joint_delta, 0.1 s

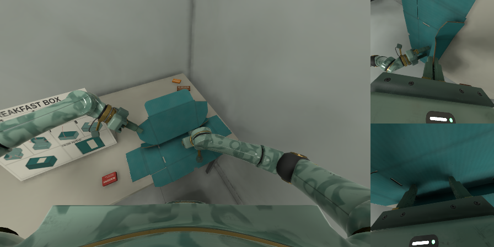R joints 41 22 -74 99 43 -85 77, 440 -28 18, 44 18 -88, -37 93 1, 80. L joints 54 62 -66 106 124 -70 -8, 418 199 157, -2 -66 -75, 83 41 -39, 2. Torso joints 364. Base. Head 0 54. Camera 126 1 611, 58 0 -81, 0 -100 0

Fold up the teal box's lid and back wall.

R497502499481506531488501 L500488497475518488499498 T499 B500500500
